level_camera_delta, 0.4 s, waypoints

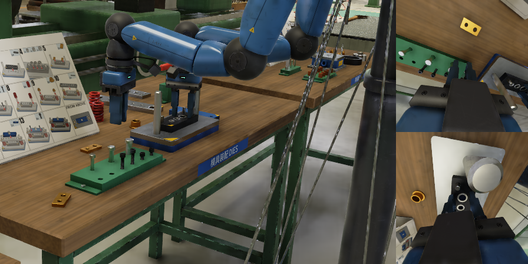R -14 465 1638, 1 100 0, 98 -1 -19, 35. L -171 427 1414, 0 100 0, 30 0 95, 19. Base. Camera 529, 2 30 95, 100 -7 0

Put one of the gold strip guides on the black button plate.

R494469510500502500500 L491502469500458500500 B500500500
